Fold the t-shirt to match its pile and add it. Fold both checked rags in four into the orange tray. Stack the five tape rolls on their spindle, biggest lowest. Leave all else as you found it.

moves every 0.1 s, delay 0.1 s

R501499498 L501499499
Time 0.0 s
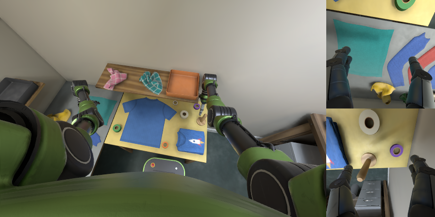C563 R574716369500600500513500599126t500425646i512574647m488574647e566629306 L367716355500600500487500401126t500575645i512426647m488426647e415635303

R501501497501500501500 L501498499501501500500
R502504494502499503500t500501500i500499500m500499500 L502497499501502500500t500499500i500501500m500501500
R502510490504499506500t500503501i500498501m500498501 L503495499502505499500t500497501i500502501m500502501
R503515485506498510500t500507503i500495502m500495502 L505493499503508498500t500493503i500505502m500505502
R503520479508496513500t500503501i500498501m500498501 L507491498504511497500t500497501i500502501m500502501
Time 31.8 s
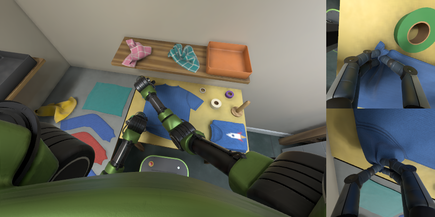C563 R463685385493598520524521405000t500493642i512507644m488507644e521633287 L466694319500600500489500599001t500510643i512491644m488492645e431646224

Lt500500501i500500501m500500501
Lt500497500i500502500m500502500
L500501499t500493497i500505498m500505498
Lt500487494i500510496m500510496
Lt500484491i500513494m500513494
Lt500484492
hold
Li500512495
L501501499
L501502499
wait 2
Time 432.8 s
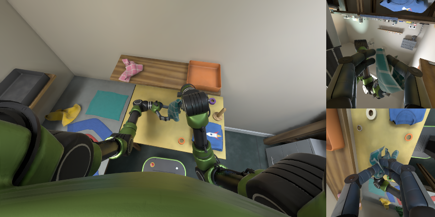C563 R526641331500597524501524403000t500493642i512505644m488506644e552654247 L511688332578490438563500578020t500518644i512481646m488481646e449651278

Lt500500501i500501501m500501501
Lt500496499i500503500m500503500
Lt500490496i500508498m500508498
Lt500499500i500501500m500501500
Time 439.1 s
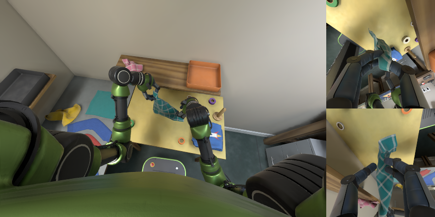C563 R524660328473592529460516410018t500482645i512517646m488517646e558652225 L486643343530595498580476554000t500503642i512496644m488494645e447651271

R509513491502506511500t500492500i500508500m500508500 L505497497506500502500
R512514490502506511500t500496500i500504500m500504500 L506497497504501502500
R513515488502506511500t500491500i500509500m500508500 L506497498504501502500
R513515488502506511500t500496500i500504500m500504500 L506498498504500502500
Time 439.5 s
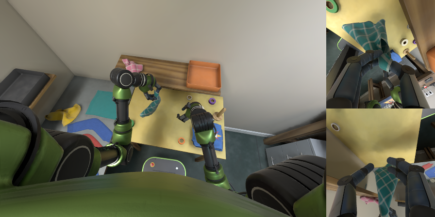C563 R527664326464587533453513413031t500475645i512523646m488524647e560650215 L488642343528596503581475552000t500503642i512496644m488494645e447652270

R512516488502506512500t500492500i500509500m500509500 L506498498504500502500
R511517489503506512500i500506500m500506500 L506499497504500501500
R509519490504507513500 L506499498503500501500
R508522490505508515500 L505499498
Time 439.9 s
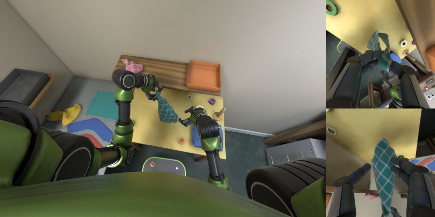C563 R530670323455581538446508417046t500468646i512531646m488531647e559647204 L490642343526596507582474551000t500503642i512496644m488494645e448652268

R506523490506509516500 L505499498
R506525489506509516500 L505499498501500500500
R504523490506509515500 L504500498
R503521491505508513500 L503500498501500501500
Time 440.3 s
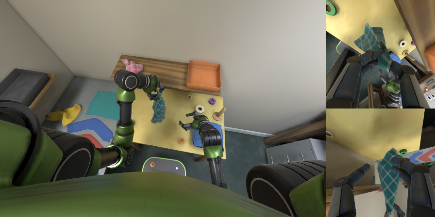C563 R532677320446569547437503423047t500467646i512532646m488532647e556643194 L492642343526596508582474551000t500503642i512496644m488494645e448652268

R502516493504506510500 L502500498
R501512495503504507500
L501499499
hold
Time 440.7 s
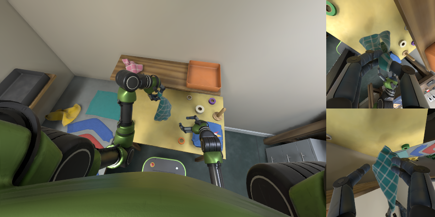C563 R533682319442562553432500426047t500467646i512532646m488532647e555641190 L492642343525596509582474551000t500503642i512496644m488494645e448652268

R500501499501501501500
hold
hold
hold
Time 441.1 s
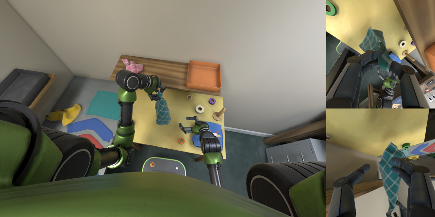C563 R533682319442561554432500427047t500467646i512532646m488532647e555640190 L492642343525597509582474551000t500503642i512496644m488494645e448652268

hold
hold
hold
hold
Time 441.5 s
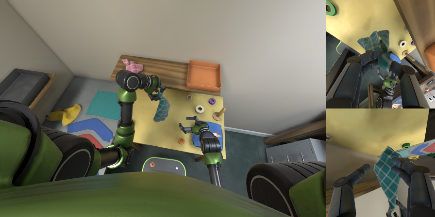C563 R533682319442561554432500427047t500467646i512532646m488532647e555640190 L492642343525596509582474551000t500503642i512496644m488494645e448652268

hold
hold
hold
hold
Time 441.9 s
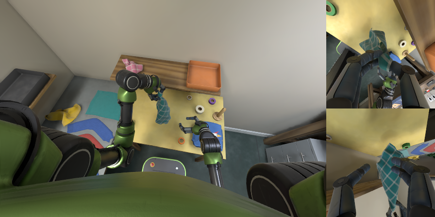C563 R533682319442561554432500427047t500467646i512532646m488532647e555640190 L492642343525596509582474551000t500503642i512496644m488494645e448652268

hold
hold
hold
hold
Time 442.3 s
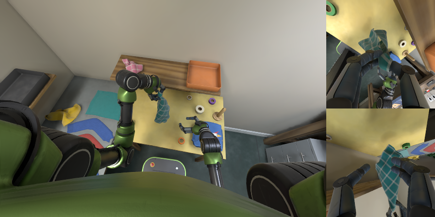C563 R533682319442561554432500427047t500467646i512532646m488532647e555640190 L492642343525596509582474551000t500503642i512496644m488494645e448652268

hold
hold
hold
hold
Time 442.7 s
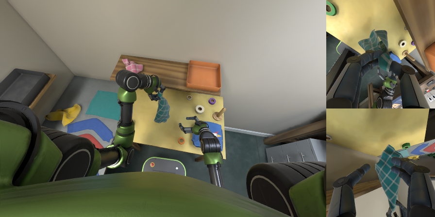C563 R533682319442561554432500427047t500467646i512532646m488532647e555640190 L492642343525596509582474551000t500503642i512496644m488494645e448652268

hold
hold
hold
hold
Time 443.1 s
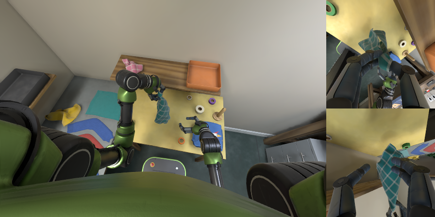C563 R533682319442561554432500427047t500467646i512532646m488532647e555640190 L492642343525596509582474551000t500503642i512496644m488494645e448652268

hold
hold
hold
hold
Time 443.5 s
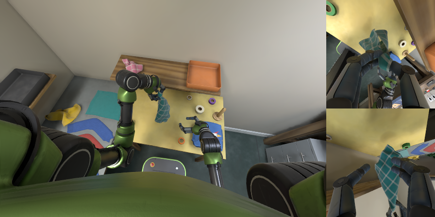C563 R533682319442561554432500427047t500467646i512532646m488532647e555640190 L492642343525596509582474551000t500503642i512496644m488494645e448652268

hold
hold
hold
hold
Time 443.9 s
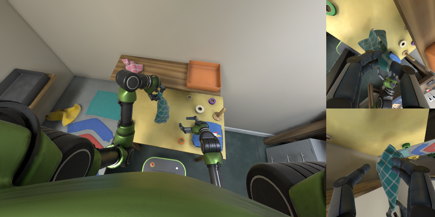C563 R533682319442561554432500427047t500467646i512532646m488532647e555640190 L492642343525596509582474551000t500503642i512496644m488494645e448652268

hold
hold
hold
hold
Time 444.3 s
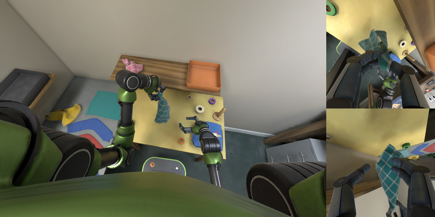C563 R533682319442561554432500427047t500467646i512532646m488532647e555640190 L492642343525596509582474551000t500503642i512496644m488494645e448652268

hold
hold
hold
hold
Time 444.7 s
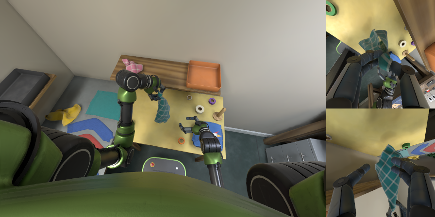C563 R533682319442561554432500427047t500467646i512532646m488532647e555640190 L492642343525596509582474551000t500503642i512496644m488494645e448652268

hold
hold
hold
hold
hold
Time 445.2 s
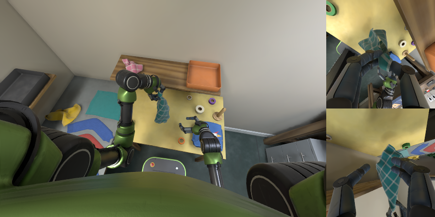C563 R533682319442561554432500427047t500467646i512532646m488532647e555640190 L492642343525596509582474551000t500503642i512496644m488494645e448652268

hold
hold
hold
hold
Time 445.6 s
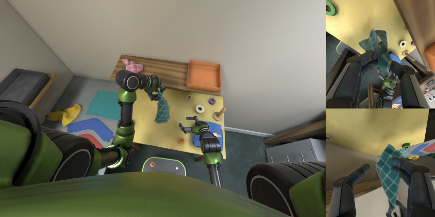C563 R533682319442561554432500427047t500467646i512532646m488532647e555640190 L492642343525596509582474551000t500503642i512496644m488494645e448652268

hold
hold
L500500499502501500500
L500500500503503500500
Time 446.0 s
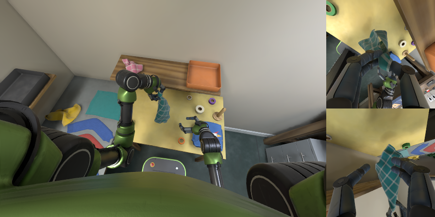C563 R533682319442561554432500427047t500467646i512532646m488532647e555640190 L492642343525596509582474551000t500503642i512496644m488494645e448652268

L500500500506506501500
L500500500508509501500
L500501501511512502500
L500501501513514502500
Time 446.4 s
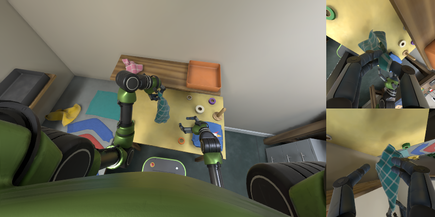C563 R533682319442561554432500427047t500467646i512532646m488532647e555640190 L493642343525596513585472544000t500503642i512496644m488494645e448652266

L500502502514515502500
L500502501514516502500
L500502501514516502500
L499502501514516502500
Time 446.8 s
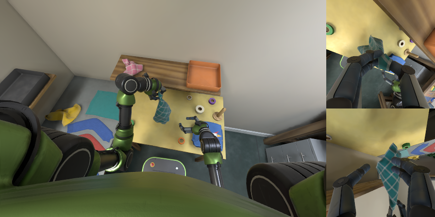C563 R533682319442561554432500427047t500467646i512532646m488532647e555640190 L493643344525594524592469524000t500503641i512496644m488494645e447653263

L500502502514516502500
L500503501514516503500i500511495
L500503501515516503500
L499503501515516503500
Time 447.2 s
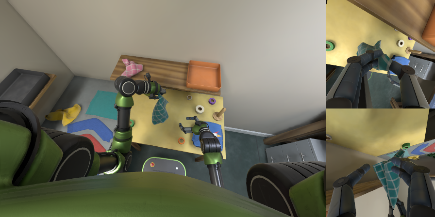C563 R533682319442561554432500427047t500467646i512532646m488532647e555640190 L493644345528590533595469502000t500503641i512497644m488494645e446653260

L500502501514516503500m500514493
L500503501514516504500
L500503501514515506500
L500503501514514507500
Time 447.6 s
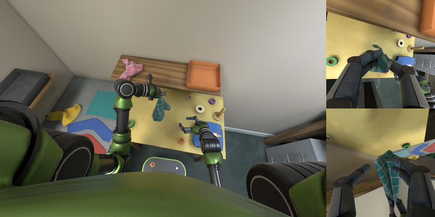C563 R533682319442561554432500427047t500467646i512532646m488532647e555640190 L493644346532585542595474481000t500503641i512497644m488494645e445653258

L500502501514514508500
L500503501514514509500
L500503501514514509500
L500503500514514509500
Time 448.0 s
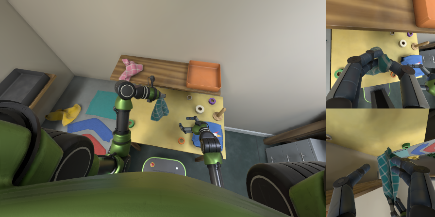C563 R533682319442561554432500427047t500467646i512532646m488532647e555640190 L493645347531580550592487463000t500503641i512497644m488494645e445653256

L500503500514514509500
L500503500514513509500
L500503501514513509500
L500503500514513510500
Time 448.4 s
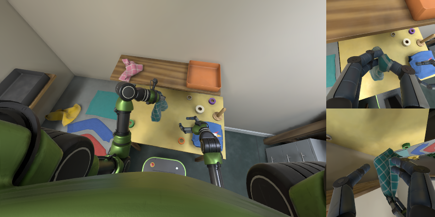C563 R533682319442561554432500427047t500467646i512532646m488532647e555640190 L493647347532575558586503449000t500503641i512497644m488494645e445653255

L500504501514514510500
L500504500514514510500
L500504500514514509500
L500503500514513509500
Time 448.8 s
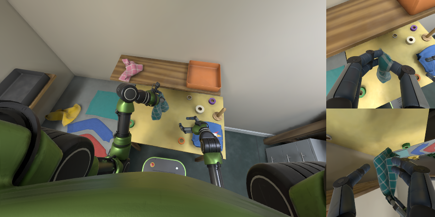C563 R533682319442561554432500427047t500467646i512532646m488532647e555640190 L493648348534569564576521438000t500503641i512497644m488494645e444653253

L500502500513512511500
L500502500512511514500
L500502500511511516500
L501502500510510516500
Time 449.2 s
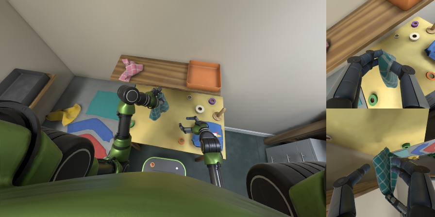C563 R533682319442561554432500427047t500467646i512532646m488532647e555640190 L493649348534563569563539433000t500503641i512497644m488494645e444653252

L500502500510510516500
L501501500510510516500
L500502500510510516500
L500502500511509517500
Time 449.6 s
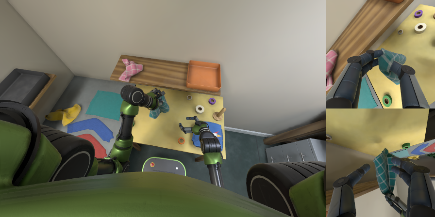C563 R533682319442561554432500427047t500467646i512532646m488532647e555640190 L493649349531561573545559432000t500503641i512497644m488494645e444653252

L500502500511509517500
L500502499511509517500
L500501499510510516500
L500502500510510516500
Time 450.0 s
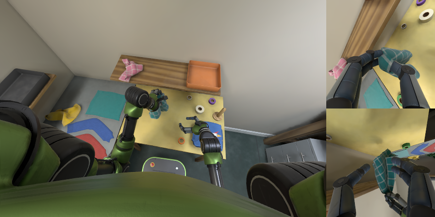C563 R533682319442561554432500427047t500467646i512532646m488532647e555640190 L493650349528557577528572436000t500503641i512497644m488494645e444653252

L500502500510510516500
L500502500510509516500
L500501499510508515500
L500501499509508513500
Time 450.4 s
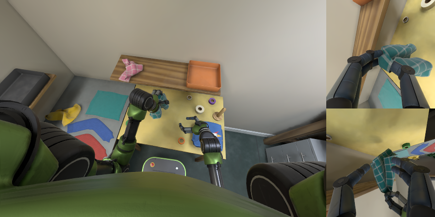C563 R533682319442561554432500427047t500467646i512532646m488532647e555640190 L493651349527553581505583444000t500503641i512497644m488494645e443653250

L500501499507506510500
L500500499505504507500
L500500500503502504500
hold
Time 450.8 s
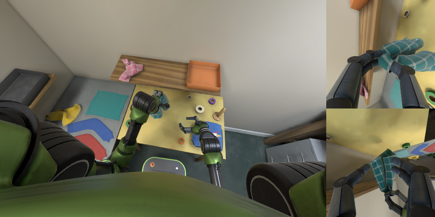C563 R533682319442561554432500427047t500467646i512532646m488532647e555640190 L493651349526550583495586450000t500503641i512497644m488494645e442653249

hold
hold
hold
hold
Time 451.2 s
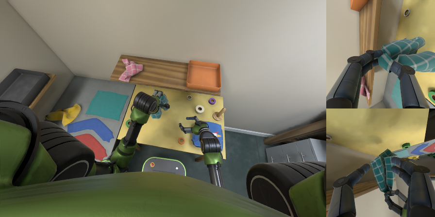C563 R533682319442561554432500427047t500467646i512532646m488532647e555640190 L493651350526550583494587450000t500503641i512497644m488494645e442653249

L499500499
hold
hold
hold
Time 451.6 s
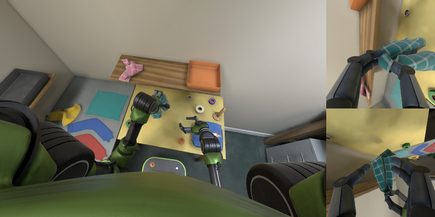C563 R533682319442561554432500427047t500467646i512532646m488532647e555640190 L493651350526550583494586450000t500503641i512497644m488494645e442653249

hold
hold
hold
hold
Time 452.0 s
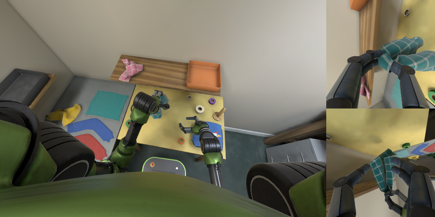C563 R533682319442561554432500427047t500467646i512532646m488532647e555640190 L493651350526550583494587450000t500503641i512497644m488494645e442653249

hold
hold
hold
hold
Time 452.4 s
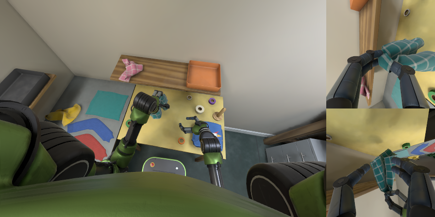C563 R533682319442561554432500427047t500467646i512532646m488532647e555640190 L493651349526550583494586450000t500503641i512497644m488494645e442653249

hold
hold
hold
hold
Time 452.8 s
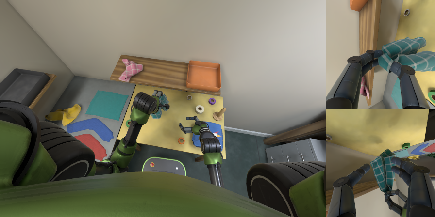C563 R533682319442561554432500427047t500467646i512532646m488532647e555640190 L493651350526550583494586450000t500503641i512497644m488494645e442653249

hold
hold
hold
hold
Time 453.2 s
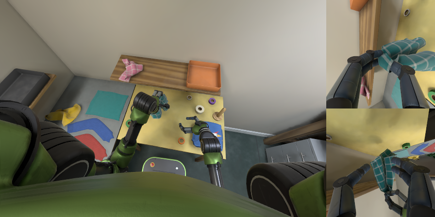C563 R533682319442561554432500427047t500467646i512532646m488532647e555640190 L493651350526550583494586450000t500503641i512497644m488494645e442653249

hold
hold
hold
hold
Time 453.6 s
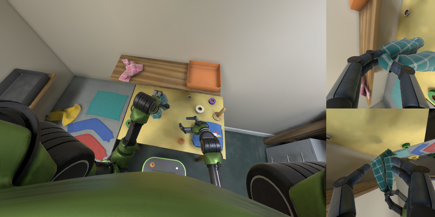C563 R533682319442561554432500427047t500467646i512532646m488532647e555640190 L493651350526550583494586450000t500503641i512497644m488494645e442653249

hold
hold
hold
hold
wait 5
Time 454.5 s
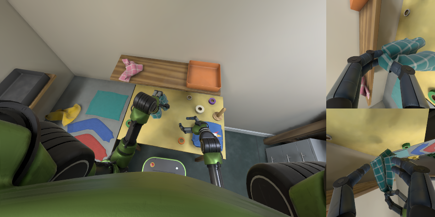C563 R533682319442561554432500427047t500467646i512532646m488532647e555640190 L493651350526550583494586450000t500503641i512497644m488494645e442653249

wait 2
L499499499499500499500
L499499499499499497500
L499499500498497494500
L500499500497495490500
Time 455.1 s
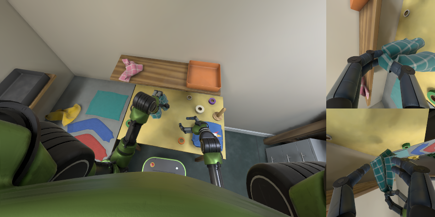C563 R533682319442561554432500427047t500467646i512532646m488532647e555640190 L493651349527550582497586449000t500503641i512497644m488494645e442653249

L500498500496493487500
L500498500495492485500
L499498500494492483500
L499498500494492483500t500486492
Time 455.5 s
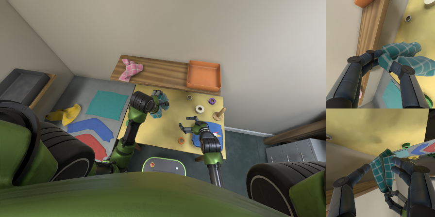C563 R533682319442561554432500427047t500467646i512532646m488532647e555640190 L493650350528550582514582445000t500503641i512497644m488494645e442653248

L499498500494491482500
L500498500494491482500
L500498500494491482500
L500498500495491482500
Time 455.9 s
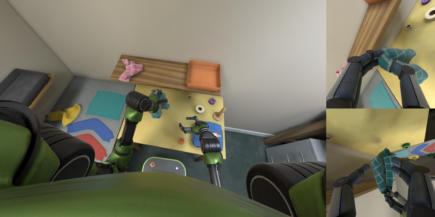C563 R533682319442561554432500427047t500467646i512532646m488532647e555640190 L493650350530550581535573442000t500503641i512497644m488495645e442653247

L499498500495491483500
L499498500494491483500
L499498500494492482500
L500498500494492482500
